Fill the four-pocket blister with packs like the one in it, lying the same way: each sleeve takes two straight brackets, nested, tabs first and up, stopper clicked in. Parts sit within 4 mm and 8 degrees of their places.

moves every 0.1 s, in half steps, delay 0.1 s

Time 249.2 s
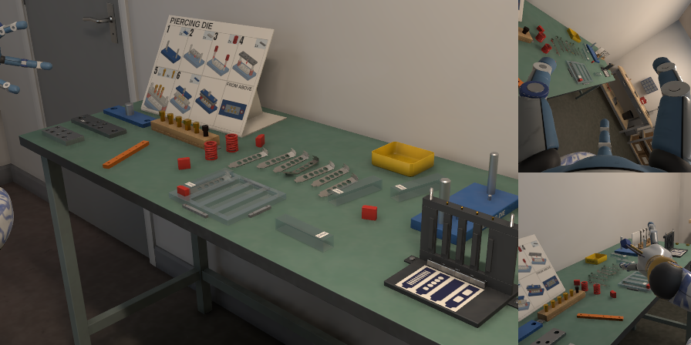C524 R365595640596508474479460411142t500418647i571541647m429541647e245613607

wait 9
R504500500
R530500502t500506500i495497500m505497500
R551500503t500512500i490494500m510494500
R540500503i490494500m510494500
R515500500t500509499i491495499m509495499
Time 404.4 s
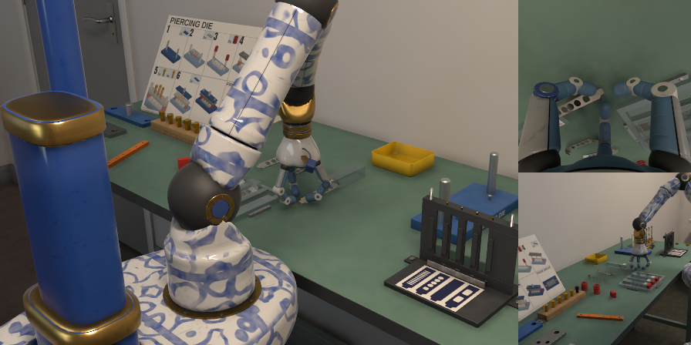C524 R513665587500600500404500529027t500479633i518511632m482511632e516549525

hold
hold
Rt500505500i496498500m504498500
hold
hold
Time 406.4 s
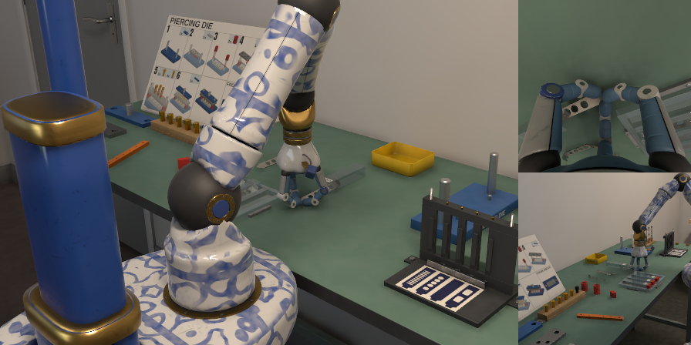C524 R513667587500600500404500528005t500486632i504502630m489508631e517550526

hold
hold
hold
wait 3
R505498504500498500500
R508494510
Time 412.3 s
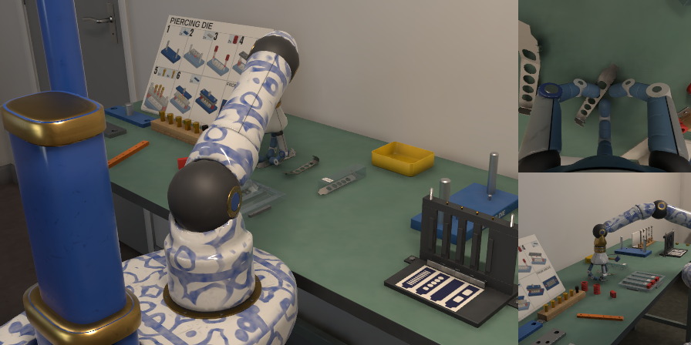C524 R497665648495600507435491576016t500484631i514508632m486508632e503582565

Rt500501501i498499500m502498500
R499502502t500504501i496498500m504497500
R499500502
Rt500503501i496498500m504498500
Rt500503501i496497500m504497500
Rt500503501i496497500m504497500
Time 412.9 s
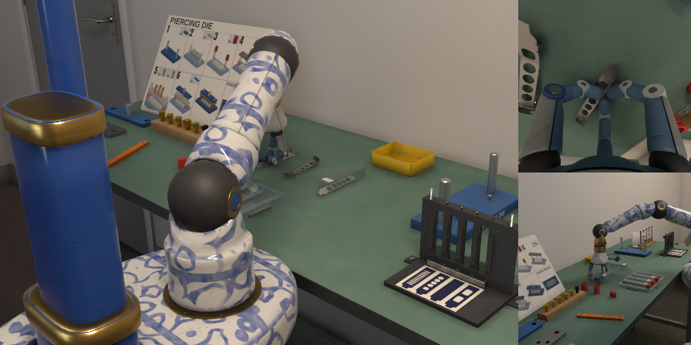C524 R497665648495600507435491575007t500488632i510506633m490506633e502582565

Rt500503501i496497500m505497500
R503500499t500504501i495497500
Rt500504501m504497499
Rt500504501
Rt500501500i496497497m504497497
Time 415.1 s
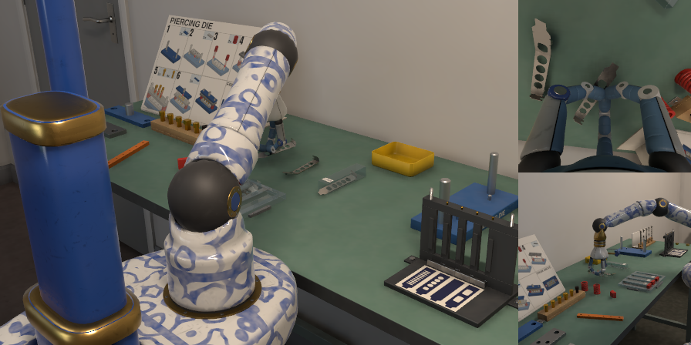C524 R497658648495600507435491575000t500493632i506504634m493504634e502579564

R509488432498498499500
R513488409498498499500
R513496403497498501500
R515500399496498500500
R513500398496496498500
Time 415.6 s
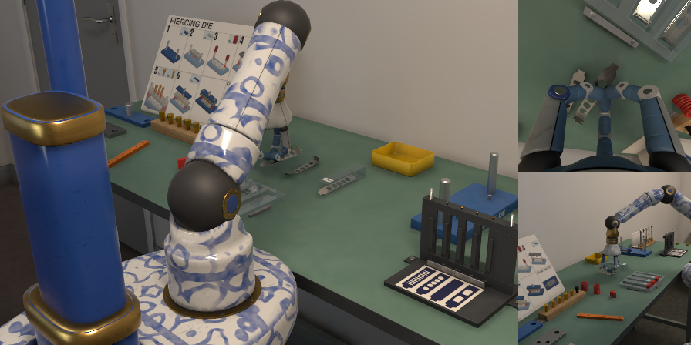C524 R500657629495600507434492574000t500493632i506504634m493504634e507564552

R512500400
R513498398496498500500
R515498399496498500500
R512500400496496500500
R512500400
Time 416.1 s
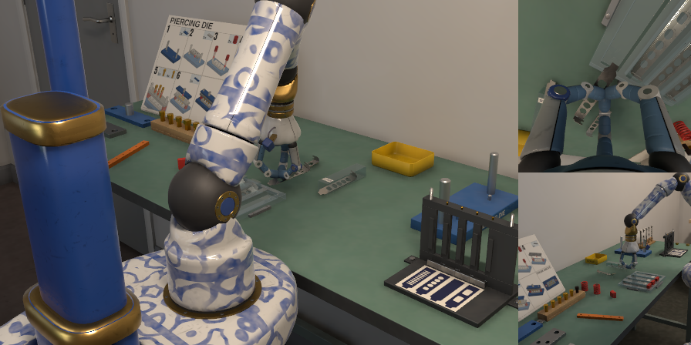C524 R504657602497600505432494573000t500493632i506504634m493504634e508549534

R513500407496498498500
R507500442
R503500479
hold
hold
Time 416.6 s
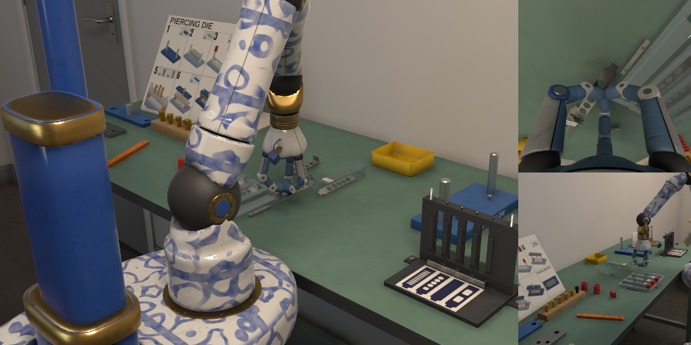C524 R506657586497600503431496572000t500493632i506504634m493504634e505542522

R505518504499500502500
R511536509
R517534512
R517518510
R516506509
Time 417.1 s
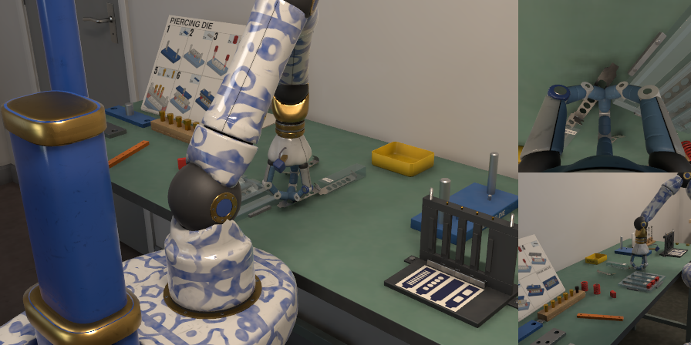C524 R508663588496600502431496572000t500493632i506504634m493504634e509545526

R513502510
R511500509
R513500510
R520500518
R528500526e522518510
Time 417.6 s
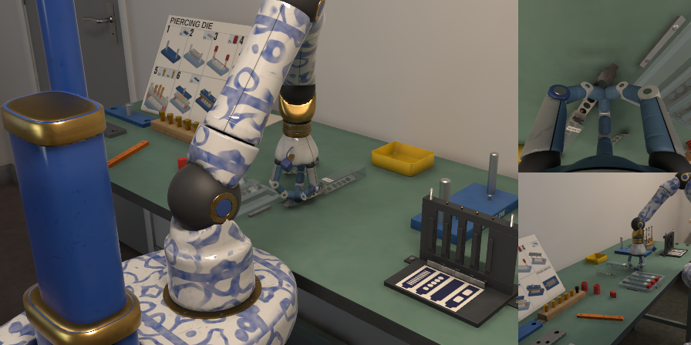C524 R512663591496600503431496572000t500493632i506504634m493504634e511547528

R534498531
R537500530
R523502517503500497500
R508504506504500495500
hold
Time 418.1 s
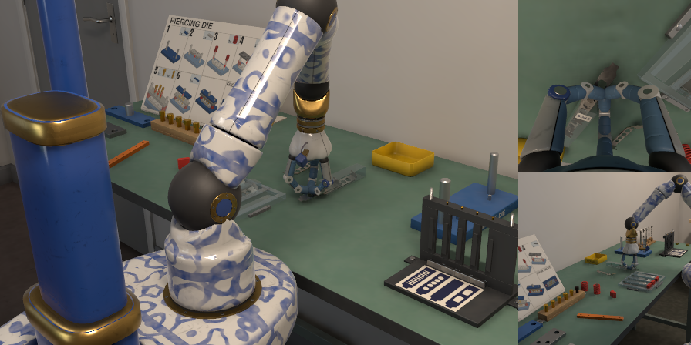C524 R519664598497600504431495572000t500493632i506504634m493504634e516552531

R498500499501500498500
hold
hold
R499500502
R498500504t500499499i498499496m502499496
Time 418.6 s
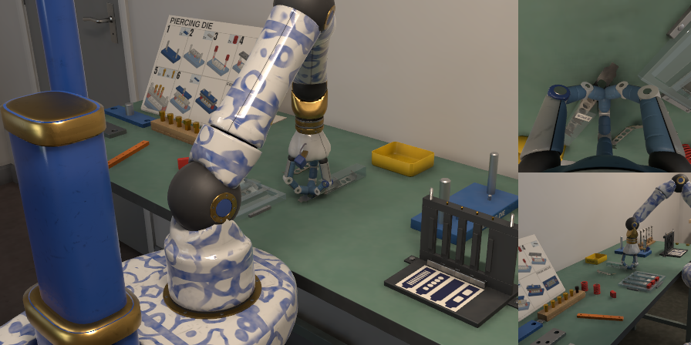C524 R519664598498600505431496572000t500493632i507504634m493504634e515551531

R497496503t500492501i506503498m494504498
R494494504t500487501i511506498m489507498
R496494505t500488501i511506500m489506500
R497494503500498500500
R493494490498486499500
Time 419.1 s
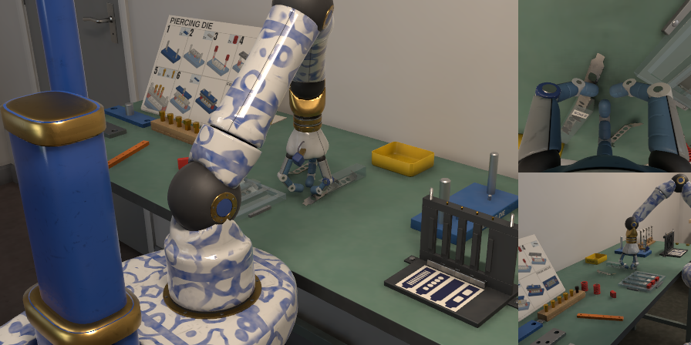C524 R518663599498600505430496572022t500480633i516509632m484509632e515551531

R489496480499474497500
R487498475499468497500
R487498475496468498500
R487500475496468498500
R486500474496466498500
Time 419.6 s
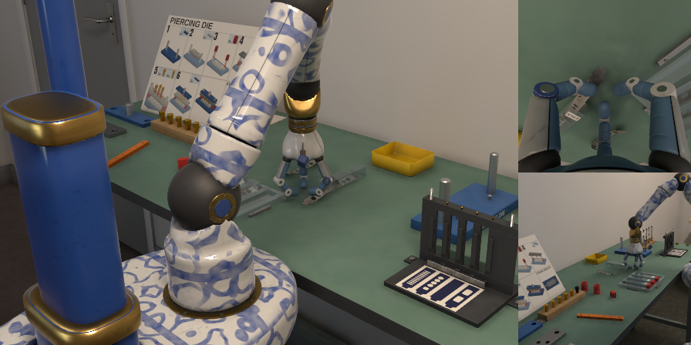C524 R515662593499600503415498553026t500479632i518510633m482510633e514549528

R487498475496466498500
R488498477496470498500
R491500485498482499500
hold
hold
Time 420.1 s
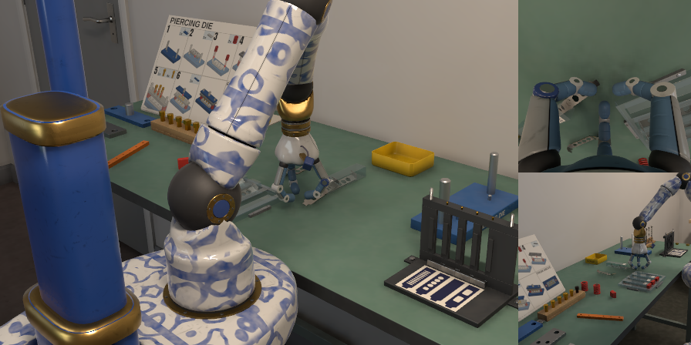C524 R513662588500600501405500531026t500479632i518510633m482510633e513547525

hold
R508508493497488501500
R516516485497478501500
R516520485499478502500
R509520489500484500500
R504512495
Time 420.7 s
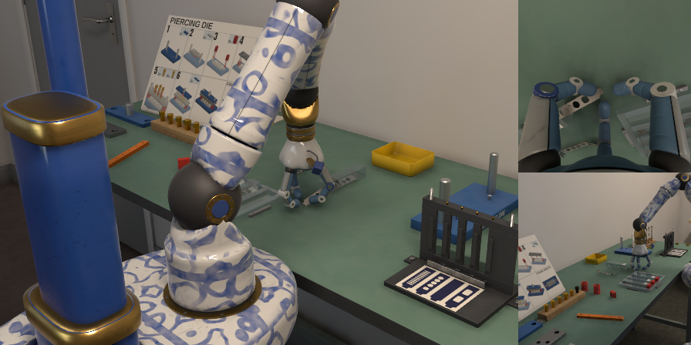C524 R515664586500600499402500521026t500479632i518510633m482510633e517549524

R501504498
hold
Rm500501500
Rt500503500i498499500m503499500
Rt500505500i496498500m504498500
Rt500505500m504498500
Rt500504500i496498500m504498500
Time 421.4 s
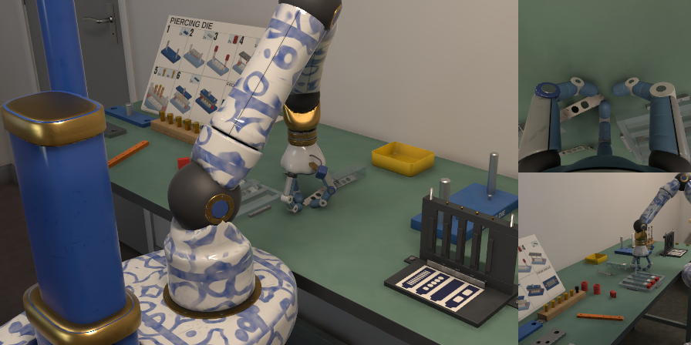C524 R515666585500600499401500516022t500481632i517509632m484509632e517550525

R500502500t500504500i496498500m504498500
Rt500504500i496498500m504497500
Rt500498500i496498500m499500500
Ri496498500
Ri496497500
